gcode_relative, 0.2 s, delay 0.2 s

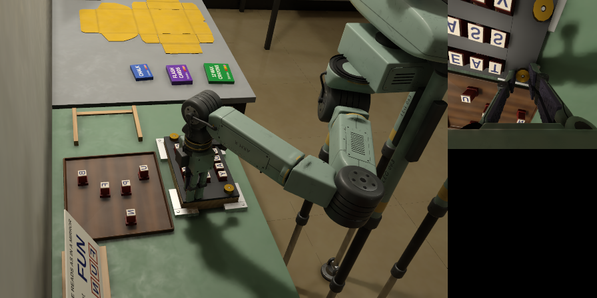R 622 57 59, 0 0 -100, -25 97 0, 23. Base. Camera 881 838 879, -30 -71 -63, -95 28 14

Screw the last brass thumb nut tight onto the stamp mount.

G91 G1 X-0.3 Y1.0 Z-0.1 A0.3 B0.0 C-16.9 S17.8
